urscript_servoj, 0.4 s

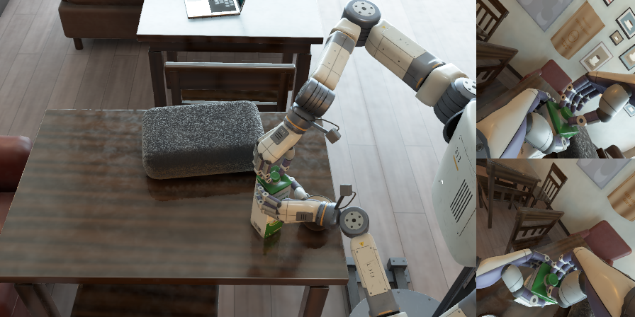R joints 104 54 -100 121 73 -59 45, 507 -138 241, -1 0 -100, 87 50 -1, 19, tips 16 29 124, 21 65 125, 4 61 125, -13 57 121, -28 60 109. L joints 27 11 -65 112 -37 -56 147, 508 -139 204, 48 -87 -9, -88 -48 0, 60, tips 15 -10 125, 21 -85 126, 4 -84 124, -12 -84 121, -27 -83 109. Torso joints 652. Camera 625 701 1209, -2 -68 -74, -100 1 2
servoj([1.8158, 0.9378, -1.7466, 2.1200, 1.2762, -1.0269, 0.7788]) # right
rq_move(204) # right
set_thumb([0.016, 0.029, 0.124]) # right
set_index([0.021, 0.065, 0.125]) # right
set_middle([0.004, 0.061, 0.125]) # right
set_ring([-0.013, 0.057, 0.121]) # right
set_little([-0.028, 0.060, 0.109]) # right
servoj([0.4692, 0.1920, -1.1360, 1.9621, -0.6537, -0.9698, 2.5722]) # left
rq_move(97) # left
set_thumb([0.015, -0.010, 0.125]) # left
set_index([0.021, -0.085, 0.126]) # left
set_middle([0.004, -0.084, 0.124]) # left
set_ring([-0.012, -0.084, 0.121]) # left
set_little([-0.027, -0.083, 0.109]) # left
set_torso([0.652])

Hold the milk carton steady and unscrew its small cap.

servoj([1.7349, 0.9560, -1.6749, 1.9401, 1.7724, -0.9292, -0.1731]) # right
rq_move(245) # right
set_thumb([0.017, 0.045, 0.119]) # right
set_index([0.021, 0.053, 0.122]) # right
set_middle([0.005, 0.055, 0.123]) # right
servoj([0.4679, 0.1932, -1.1361, 1.9596, -0.6567, -0.9665, 2.5749]) # left
rq_move(136) # left
set_thumb([0.014, -0.040, 0.120]) # left
set_index([0.022, -0.073, 0.126]) # left
set_middle([0.004, -0.072, 0.122]) # left
set_ring([-0.012, -0.079, 0.121]) # left
set_little([-0.027, -0.082, 0.109]) # left
set_torso([0.653])
